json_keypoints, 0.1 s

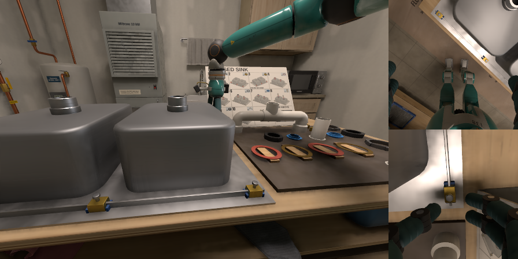R 469 -487 56, 0 1 -100, 76 -65 0, 28, tips 0 -23 145, 12 22 147, -12 22 147. L 468 72 349, 0 0 -100, 0 -100 0, 126, tips 0 75 145, 12 -74 147, -12 -74 147. Base. Head -46 20. Camera 172 -67 197, 65 -67 -34, -72 -70 0
{"right": {"points": [468.7, -487.6, 175.7, 451.0, -471.0, 55.7, 487.6, -502.1, 55.6], "thumb": [0.0, -23.1, 145.3], "index": [11.5, 22.0, 146.5], "middle": [-11.5, 22.0, 146.6]}, "left": {"points": [468.4, 72.0, 469.1, 468.4, -1.5, 349.4, 468.2, 144.6, 348.9], "thumb": [0.0, 75.1, 145.4], "index": [11.5, -74.0, 146.6], "middle": [-11.5, -74.0, 146.6]}, "base": [0.0, 0.0, 0.000], "head": [-0.800, 0.349]}

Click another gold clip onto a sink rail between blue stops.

{"right": {"points": [460.4, -513.5, 203.6, 438.1, -490.6, 83.6, 484.1, -534.5, 83.5], "thumb": [0.0, -32.1, 145.3], "index": [11.5, 30.0, 146.5], "middle": [-11.5, 31.0, 146.6]}, "left": {"points": [468.3, 71.9, 469.1, 468.4, -1.6, 349.3, 468.2, 144.5, 348.8]}}
